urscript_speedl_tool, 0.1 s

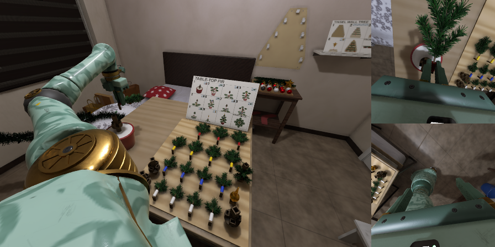R 335 187 -159, 0 100 0, 52 0 -85, 110. L -316 312 604, 3 100 2, 92 -2 -38, 10. Base. Head 59 36. Camera 554, 0 59 81, 100 0 0

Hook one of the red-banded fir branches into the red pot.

speedl(in_tool([0.000, 0.000, 0.000, 0.00, 0.00, 0.00]), a=5) # right
rq_move(0) # right
speedl(in_tool([-0.015, -0.031, -0.002, 0.00, 0.00, 0.00]), a=5) # left
rq_move(255) # left
set_base([0.000, 0.000, 0.00])
set_head([0.00, 0.00])
